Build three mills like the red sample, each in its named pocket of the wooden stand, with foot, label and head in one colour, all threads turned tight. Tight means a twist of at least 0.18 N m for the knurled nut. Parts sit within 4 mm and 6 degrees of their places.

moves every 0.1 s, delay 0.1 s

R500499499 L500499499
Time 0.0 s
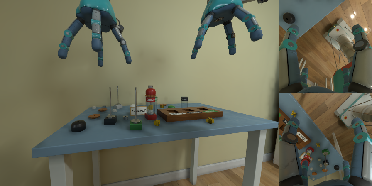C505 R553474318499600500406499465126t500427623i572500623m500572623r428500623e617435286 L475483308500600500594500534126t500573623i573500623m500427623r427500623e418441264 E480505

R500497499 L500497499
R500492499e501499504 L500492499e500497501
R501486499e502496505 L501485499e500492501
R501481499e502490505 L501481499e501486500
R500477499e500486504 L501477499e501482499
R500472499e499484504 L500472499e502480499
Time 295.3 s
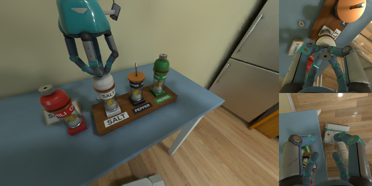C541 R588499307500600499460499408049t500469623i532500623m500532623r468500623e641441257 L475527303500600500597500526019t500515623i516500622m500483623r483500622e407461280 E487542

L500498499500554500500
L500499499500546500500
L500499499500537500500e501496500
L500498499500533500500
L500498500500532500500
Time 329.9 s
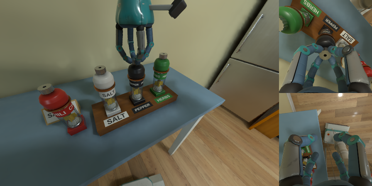C541 R588499307500600499460499408049t500469623i532500623m500532623r468500623e641441257 L497525316500600500525500403019t500516622i517500622m500483622r484500622e432462284 E487542

L500498499500556500500
L500499499500556500500
L500498500500556500500
L500498500501552500500
L500498499501533500500
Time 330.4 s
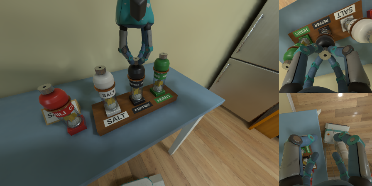C541 R588499307500600499460499408049t500469623i532500623m500532623r468500623e641441257 L497525316500600500430500429019t500516622i517500622m500483622r484500622e432463284 E487542

L500498499500512500500
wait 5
L500498499
hold
hold
L500498499500501500500t500490495i484501492m500515492r516501491
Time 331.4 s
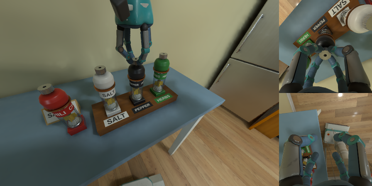C541 R588499307500600499460499408049t500469623i532500623m500532623r468500623e641441257 L497525315500600500417500444019t500516622i517500622m500483622r484500622e432463284 E487542

Lt500497499i494500498m500505498r506500498
Lt500501500i501500500m500499500r499500500
L500498499500496500500t500502500i502500500m500498500r498500500
L500498499500477500500t500503500i503500500m500497500r497500500
L500498499500456500500t500504500i503500500m500497500r497500500
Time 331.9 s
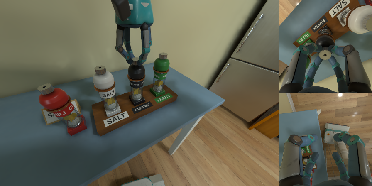C541 R588499307500600499460499408049t500469623i532500623m500532623r468500623e641441257 L497525315500600500418500442023t500518623i519500623m500481623r482500623e432463284 E487542

L500499499500446500500
L500499499500445500500m500498500r497500500
L500499499500444500500t500502500i502500500m500498500r497500500
L500499499500444500500r497500500
L500499499500444500500i502500500
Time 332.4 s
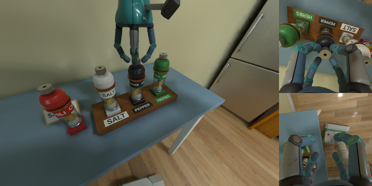C541 R588499307500600499460499408049t500469623i532500623m500532623r468500623e641441257 L497525315500600500508500400031t500522623i522500623m500478623r478500623e432463284 E487542

L500498499500444500500m500499500
L500498499500444500500t500501500
L500499499500445500500
L500499500500445500500
L500499500500444500500
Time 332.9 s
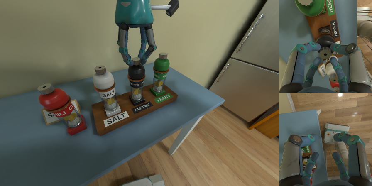C541 R588499307500600499460499408049t500469623i532500623m500532623r468500623e641441257 L497525315500600500589500455034t500523623i524500623m500477623r477500623e432462284 E487542

L500499499500444500500
L500498499500444500500
L501498499500444500500
L501499499500444500500
L500499499500444500500
